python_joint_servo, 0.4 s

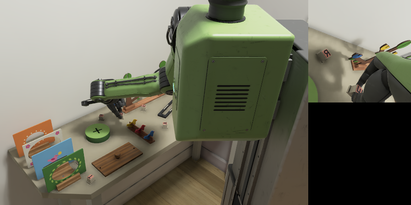R joints -1 41 75 -94 81, 296 -567 63, -35 -3 -93, -7 -100 6, 4, tips 15 33 124, 16 59 125, 7 44 63, -10 42 57. Torso joints 822. Base. Camera 194 521 818, -3 -84 -54, -100 3 2
arm.servo_j([-0.023, 0.711, 1.318, -1.633, 1.421])
arm.gripper.move(0.004)
arm.move_thumb(0.015, 0.033, 0.124)
arm.move_index(0.016, 0.059, 0.125)
arm.move_middle(0.007, 0.044, 0.063)
arm.move_ring(-0.010, 0.042, 0.057)
torso.move(0.822)
base.move(0.000, 0.000, 0.000)

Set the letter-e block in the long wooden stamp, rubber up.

arm.servo_j([-0.228, 0.890, 1.637, -1.615, 1.638])
arm.gripper.move(0.000)
arm.move_thumb(0.016, 0.047, 0.119)
arm.move_index(0.018, 0.046, 0.121)
arm.move_middle(0.007, 0.045, 0.062)
